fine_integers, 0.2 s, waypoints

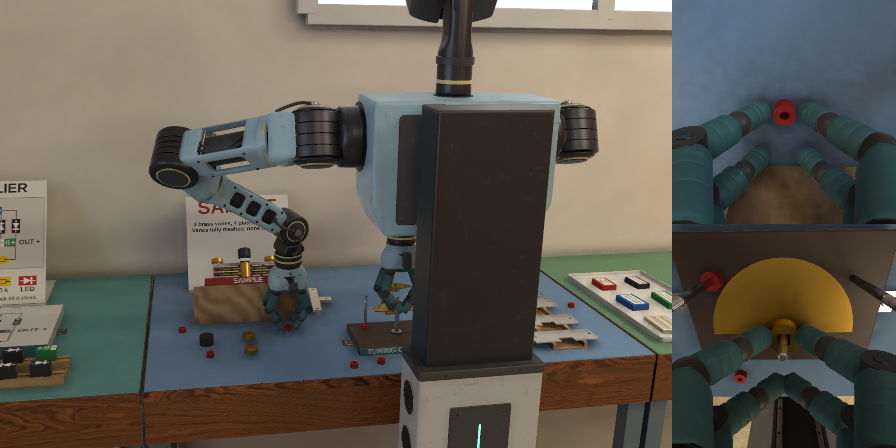R 222 30 85, -9 0 -100, 0 -100 0, 15, tips 19 -15 130, 19 16 130, -19 5 127, -19 -5 127. L 344 249 17, 9 0 -100, 0 100 0, 18, tips 19 17 131, 19 -17 131, -19 -17 131, -19 17 131. Base. Camera -1211 458 666, 95 -19 -26, -19 -98 2
22178,2967,8454,-31342,4,1369,1483,1857,-1542,12996,1857,1561,13038,-1857,526,12666,-1857,-526,12668,34384,24940,1664,-15,30550,-36,1800,1852,1707,13089,1857,-1714,13086,-1857,-1730,13100,-1857,1710,13078,0,0,0

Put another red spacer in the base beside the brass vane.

22160,2952,4863,-31334,-122,1322,17,1858,-524,12719,1857,-90,12388,-1857,20,12506,-1857,-20,12508,34468,24916,1493,-25,30538,-66,0,1852,678,12784,1857,-258,12574,-1857,-265,12588,-1857,257,12567,56,23,-2
